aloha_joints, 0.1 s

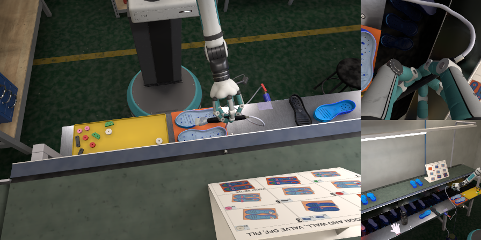R joints -23 32 116 31 -18 21, 675 221 236, 73 14 -67, 61 -57 55, 16, tips 0 -10 139, 11 -9 141, 9 17 143, -8 18 144, -11 -9 141. Torso joints 764. Base. Camera 1037 -18 1035, -43 6 -90, 15 99 0
[-0.405, 0.566, 2.021, 0.535, -0.317, 0.368, 0.10, 0.000, -0.010, 0.139, 0.011, -0.009, 0.141, 0.009, 0.017, 0.143, -0.008, 0.018, 0.144, -0.011, -0.009, 0.141, 0.764, 0.000, 0.000, 0.000]

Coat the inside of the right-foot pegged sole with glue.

[-0.328, 0.511, 1.972, 0.313, -0.012, 0.276, 0.01, 0.002, -0.002, 0.134, 0.002, 0.016, 0.129, 0.006, -0.016, 0.120, -0.007, -0.016, 0.122, -0.003, 0.014, 0.130, 0.764, 0.000, 0.000, 0.000]
